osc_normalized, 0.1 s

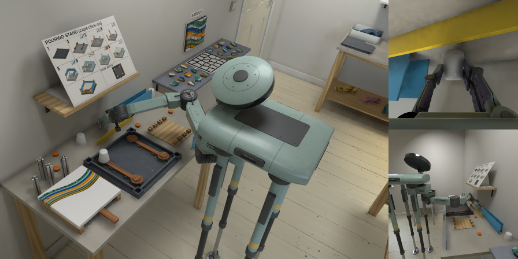R 896 -4 863, 68 -18 -71, 26 96 0, 43. Base. Camera -247 1093 2085, 36 -70 -62, -84 -53 11

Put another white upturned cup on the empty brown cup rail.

[0.000, 0.000, 0.037, 0.000, 0.000, 0.000, 0.34, 0.000, 0.000, 0.000]
